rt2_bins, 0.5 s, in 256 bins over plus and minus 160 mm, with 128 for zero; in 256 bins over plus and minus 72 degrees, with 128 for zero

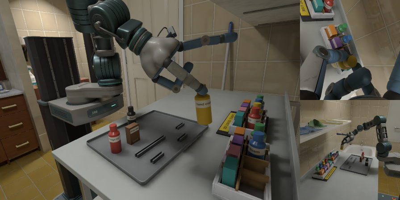R 670 -25 224, 67 37 -64, 53 -85 7, 19, tips 0 -19 157, 126 0 136, 0 18 157, 24 0 99. Base. Camera 808 -384 315, -60 74 -30, 79 61 -6

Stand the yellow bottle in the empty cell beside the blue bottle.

0 211 138 94 127 143 125 249 128 128 128 128 128 128 128 128 128 128 128 128 128 128 128
